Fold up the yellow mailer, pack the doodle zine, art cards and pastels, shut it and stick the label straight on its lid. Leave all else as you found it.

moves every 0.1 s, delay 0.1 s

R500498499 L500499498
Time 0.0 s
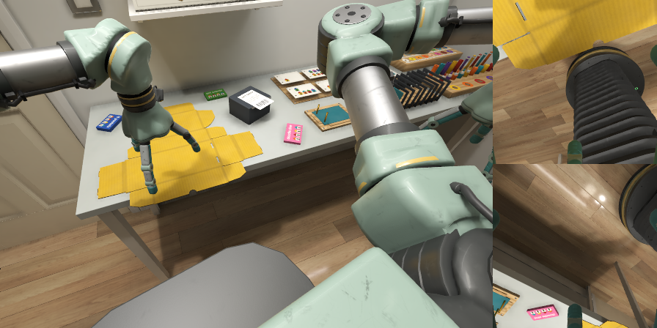C548 R609584337500600500414500449142t500418647i571541647m429541647e542537351 L452597340500600500586500551142t500582647i571459647m429459647e410532283 E470547

B504499497
B513497491
R499499499 B525494481
B537490473
B544488468
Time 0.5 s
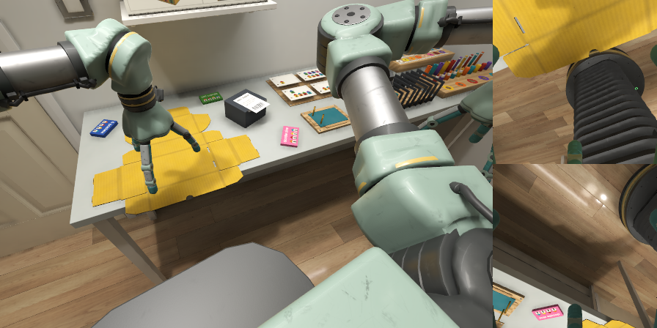C548 R609584338500600500414500449142t500418647i571541647m429541647e541537352 L451597341500600500586500551142t500582647i571459647m429459647e410532283 E470547

L499500502 B547487466
B545488467
B538490472
B527493480
B514496490
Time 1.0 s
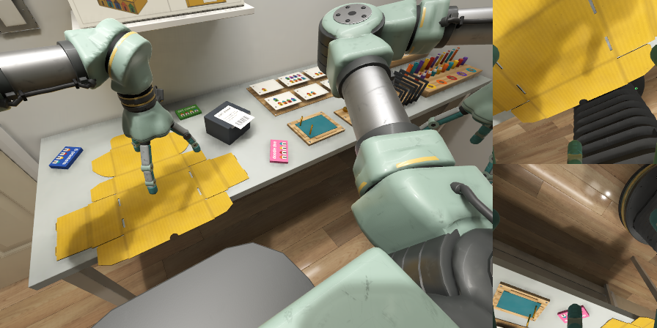C548 R609585336500600499414500449142t500418647i571541647m429541647e542537348 L452598339500600499586500551142t500582647i571459647m429459647e410532279 E470547

hold
hold
hold
hold
R499500503
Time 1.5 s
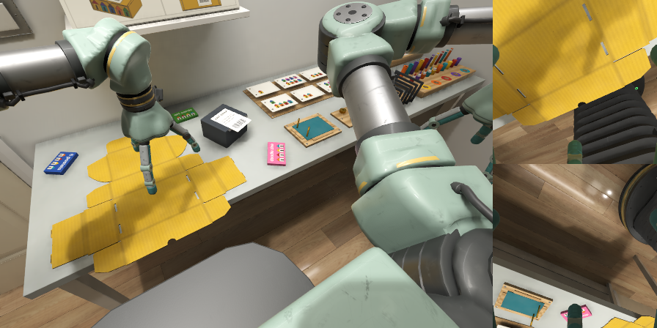C548 R609584337500600500414500449142t500418647i571541647m429541647e542537352 L451597340500600500586500551142t500582647i571459647m429459647e409532284 E470547

hold
hold
hold
hold
hold
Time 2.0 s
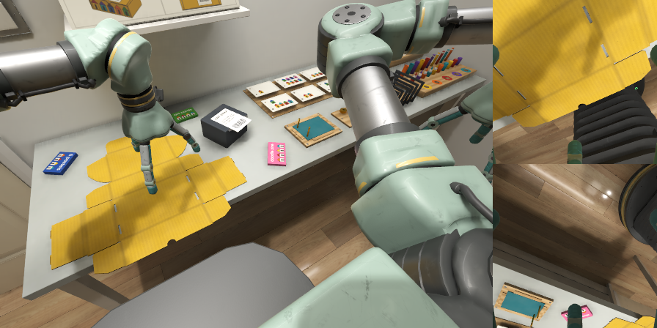C548 R609584337500600500414500449142t500418647i571541647m429541647e542537351 L452597340500600500586500551142t500582647i571459647m429459647e410532283 E470547

hold
hold
E512500
E539499
E572499
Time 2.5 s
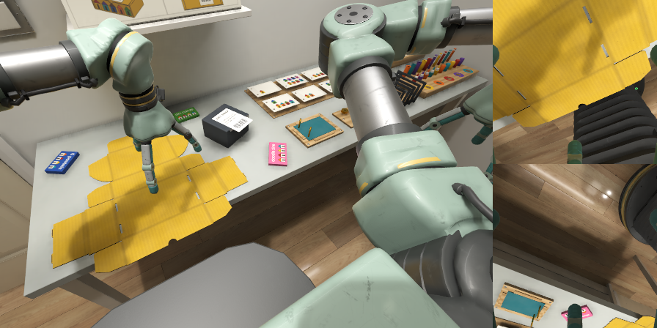C548 R611584335500600500413500450142t500418647i571541647m429541647e544537350 L454597341500600500587500550142t500582647i571459647m429459647e411532285 E471547

E597498
E602499
E585499
hold
hold
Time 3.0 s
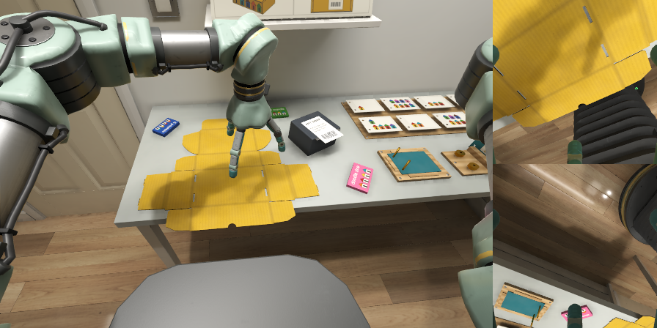C548 R645584279500600500400500492142t500418647i571541647m429541647e591537321 L505598351500600500600500508142t500582647i571459647m429459647e443532319 E497547

hold
hold
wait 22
L499499498500500499500
L501499497499500498500
L502499496499501497500
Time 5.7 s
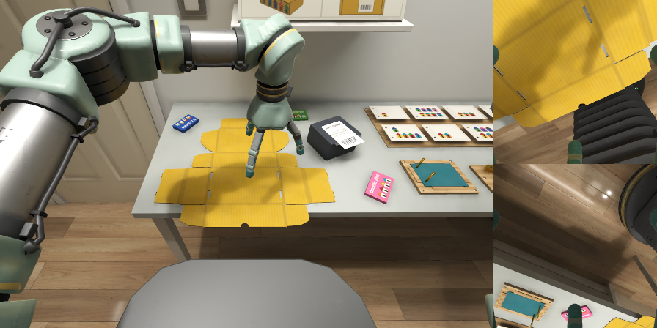C548 R647584271500600500400500498142t500418647i571541647m429541647e596537316 L512598351500600500600500502142t500582647i571459647m429459647e448532322 E500547

L505498494498501495500e499500500
L507498492497502493500e497500500
L509497490496502491500e495500500
L511497488494502488500e493500500
L513496486493502486500e491501500
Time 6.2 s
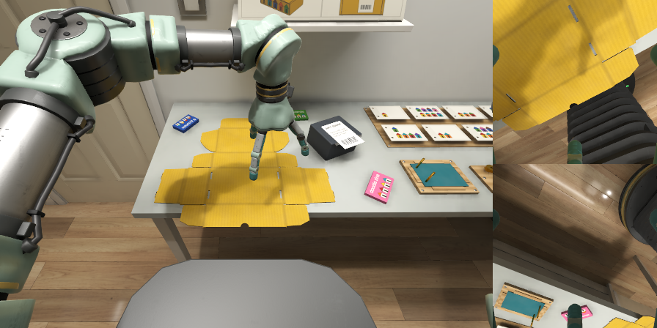C548 R647584271500600500400500498142t500418647i571541647m429541647e596537316 L515597348508600496600492501142t500582647i571459647m429459647e446532322 E500547

L515494484493502484500e489501500
L518492483492501482500e488501500
L520489481492500480500e487501500
L522485481491499478500e486501500
L523481481490498477500e484502499
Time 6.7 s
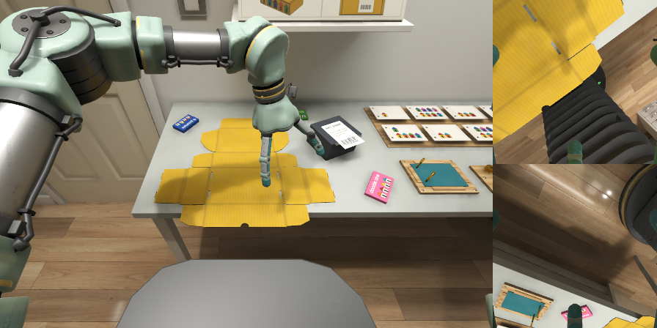C548 R647584271500600500400500498142t500418647i571541647m429541647e596537316 L522595343529595487596471501142t500582647i571459647m429459647e441532322 E500547

L524476482489496475500e482502499
L524472483488494473500e482502499
L524467486488491472500e479502498
L523462489487488471500e479503498
L521458494486485471500e477503497
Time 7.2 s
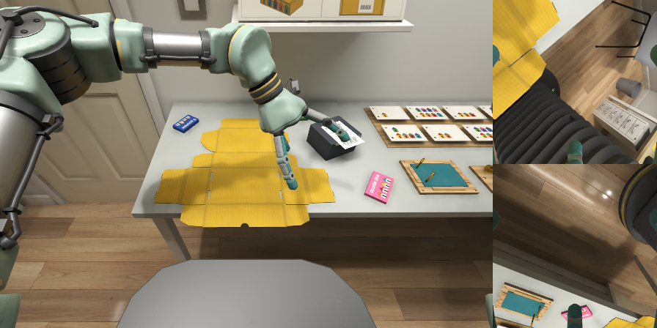C548 R647585271500600500400500498142t500418647i571541647m429541647e596537316 L533586336559578478581442512142t500582647i571459647m429459647e435531321 E500547

L518454500485483470500e477504497
L514452506485480471500e476504496
L510452514484477472500e476506496
L504453521483474473500e475505495
L498455528481471475500e474505494
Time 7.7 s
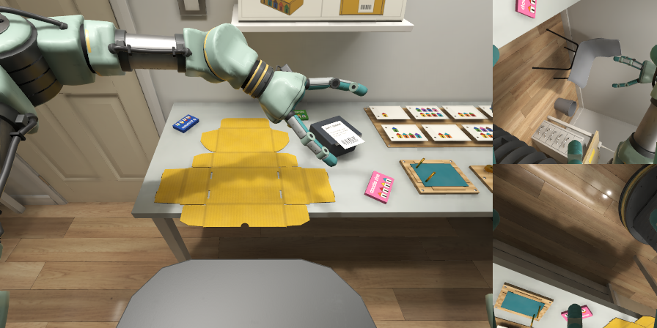C548 R648584271500600500400500498142t500418647i571541647m429541647e596537316 L540568338587546485548422540142t500582647i571459647m429459647e426531319 E500547

L490460535480468477500e475505494
L482466541479466479500e474505493
L474474545479464482500
L467483547478463485500
L460494547476463489500
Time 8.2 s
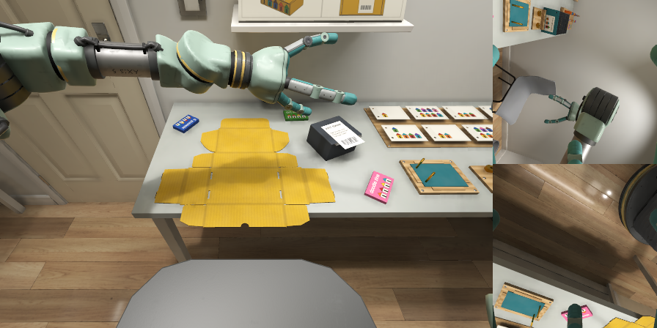C548 R648585271500600500400500498142t500418647i571541647m429541647e597537316 L536554353597519516502429570142t500582647i571459647m429459647e416532316 E500547

L454504545474463492500e477505491
L449514541473463495500e476505490
L444524534472464497500e477506490
L441533527471465500500e478506490
L438540518471466503500e479505490
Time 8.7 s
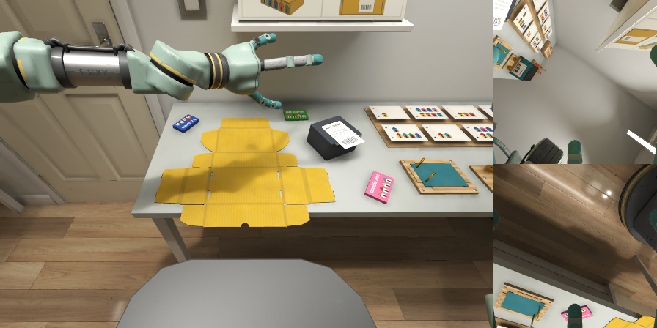C548 R648584271500600500400500498142t500418647i571541647m429541647e597537316 L518557370582522553459457580142t500582647i571459647m429459647e406534312 E500547

L437545509471468505500e481505490
L437549499471470508500e480503489
L437551491471472509500e482502489
L439551482471475511500e484503490
L441549475472477512500e484503490
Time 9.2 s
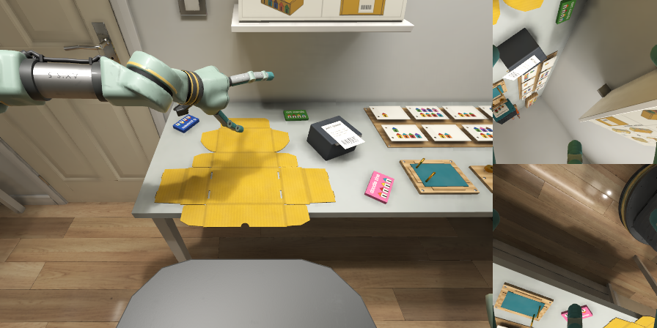C548 R648584271500600500400500498142t500418647i571541647m429541647e597537316 L494576373554550568430482569142t500582647i571459647m429459647e398536307 E500547

L443546468473480513500e485503490
L446542463474483514500e485503490
L449538460475485514500e487503491
L452533458476488514500e488503491
L456529457478490514500e489503492
